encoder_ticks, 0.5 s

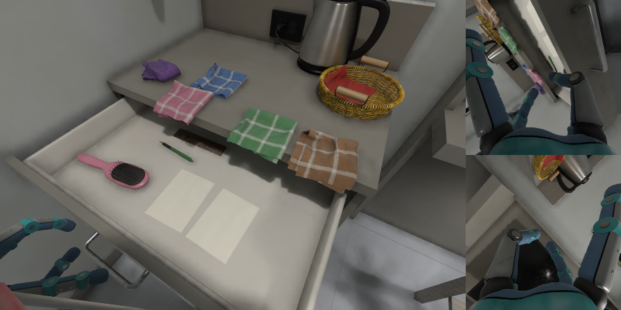R joints 4 34 -29 124 -10 -43 42, 483 -206 349, 93 25 -26, 25 7 97, 18, tips 0 -16 123, 96 0 109, 0 16 123, -96 0 108. L joints -67 17 -15 119 11 10 9, 119 296 172, 88 -3 -48, -47 -25 -85, 28, tips 0 21 123, 96 0 108, 0 -21 123, -92 0 112. Torso joints 521. Base. Head 31 49. Camera 142 41 483, 56 34 -75, 52 -85 0
2096,2432,1720,3462,1931,1564,2528,18,0,-16,123,96,0,109,0,16,123,-96,0,108,1288,2238,1872,3403,2168,2167,2152,28,0,21,123,96,0,108,0,-21,123,-92,0,112,521,0,0,2048,2405,2601

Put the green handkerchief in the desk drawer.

2096,2432,1720,3462,1931,1564,2528,17,0,-15,123,96,0,108,0,15,123,-96,0,109,1368,2196,1863,3456,2190,2049,2074,28,0,21,123,96,0,109,0,-21,123,-96,0,109,521,0,0,2048,2404,2600
